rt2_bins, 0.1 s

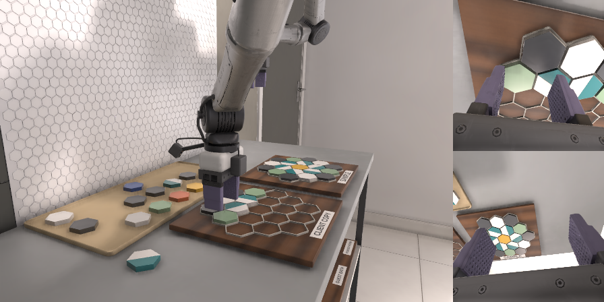R 230 -230 265, 0 0 -100, 0 -100 0, 94. L 65 314 57, 0 0 -100, 0 -100 0, 57. Base. Camera -243 872 309, 46 -86 -23, -88 -47 0

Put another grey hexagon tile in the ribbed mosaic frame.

0 128 128 128 128 128 128 0 140 117 128 128 128 127 101 128 128 128
